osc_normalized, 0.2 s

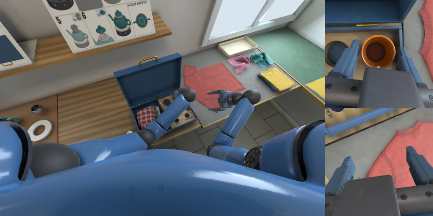R 475 -311 128, 34 53 -78, 89 8 45, 93. L 556 -111 81, 55 12 -82, 21 -98 0, 66. Base. Head 0 63. Camera 94 0 782, 45 0 -89, 0 -100 0

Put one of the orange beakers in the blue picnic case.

[0.000, 0.000, 0.000, 0.000, 0.000, 0.000, -0.97, -0.037, -0.006, 0.133, 0.000, 0.000, 0.000, -0.58, 0.000, 0.000, 0.000, 0.000, 0.000]
